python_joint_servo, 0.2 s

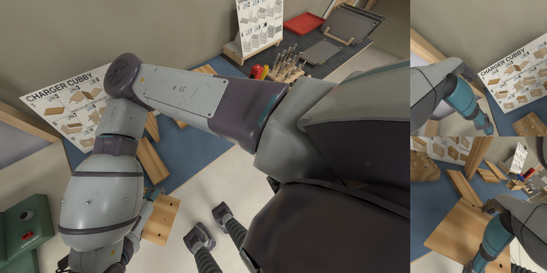R joints 101 -12 -117 122 -104 115 17, 289 132 827, 3 -1 -100, 57 -82 3, 119, tips 22 -26 145, 30 139 148, 6 139 149. L joints 70 36 -18 117 40 -110 32, 710 260 1134, 0 0 -100, -100 0 0, 119, tips 22 14 152, 30 -130 154, 6 -130 154. Torso joints 473. Base. Head -39 62. Camera 170 -40 1415, 36 -29 -89, -63 -78 0
right.servo_j([1.754, -0.212, -2.042, 2.136, -1.823, 2.004, 0.298])
right.gripper.move(0.119)
right.move_thumb(0.022, -0.026, 0.145)
right.move_index(0.030, 0.139, 0.148)
right.move_middle(0.006, 0.139, 0.149)
left.servo_j([1.227, 0.629, -0.318, 2.042, 0.700, -1.920, 0.552])
left.gripper.move(0.119)
left.move_thumb(0.022, 0.014, 0.152)
left.move_index(0.030, -0.130, 0.154)
left.move_middle(0.006, -0.130, 0.154)
torso.move(0.473)
base.move(0.000, 0.000, 0.000)
head.move(-0.676, 1.090)

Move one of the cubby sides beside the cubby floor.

right.servo_j([1.721, -0.193, -2.022, 2.120, -1.731, 2.003, 0.451])
right.move_thumb(0.021, -0.009, 0.150)
right.move_index(0.029, 0.117, 0.154)
right.move_middle(0.006, 0.131, 0.151)
left.servo_j([1.224, 0.629, -0.319, 2.041, 0.698, -1.917, 0.552])
torso.move(0.474)
